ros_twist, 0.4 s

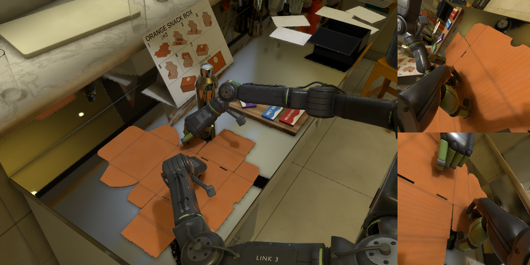R 680 -141 4, 25 1 -97, 34 94 10, 31, tips 16 15 108, 16 78 107, 6 44 74, -10 41 66, -22 39 60. L 577 17 0, 24 0 -97, -2 100 -1, 29, tips 16 -16 107, 16 -77 107, 6 -44 75, -10 -41 66, -22 -39 59. Base. Camera 115 620 911, 43 -60 -67, -82 -58 -1

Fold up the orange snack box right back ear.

right_twist: {linear: {x: -0.002, y: 0.012, z: 0.045}, angular: {x: 0.00, y: 0.00, z: 0.00}}
right_gripper: {position: 0.029}
right_thumb: {thumb_x: -0.001, thumb_y: 0.002, thumb_z: -0.003}
right_index: {index_x: 0.000, index_y: 0.000, index_z: 0.000}
right_middle: {middle_x: 0.000, middle_y: 0.000, middle_z: 0.000}
right_ring: {ring_x: 0.000, ring_y: 0.000, ring_z: 0.000}
right_little: {little_x: 0.000, little_y: 0.000, little_z: 0.000}
left_twist: {linear: {x: 0.001, y: 0.001, z: -0.002}, angular: {x: 0.00, y: 0.00, z: 0.00}}
left_gripper: {position: 0.033}
left_thumb: {thumb_x: 0.000, thumb_y: 0.000, thumb_z: 0.000}
left_index: {index_x: 0.000, index_y: -0.003, index_z: 0.000}
left_middle: {middle_x: 0.000, middle_y: 0.000, middle_z: 0.000}
left_ring: {ring_x: 0.000, ring_y: 0.000, ring_z: 0.000}
left_little: {little_x: 0.000, little_y: 0.000, little_z: 0.000}
cmd_vel: {linear: {x: 0.000, y: 0.000}, angular: {z: 0.000}}
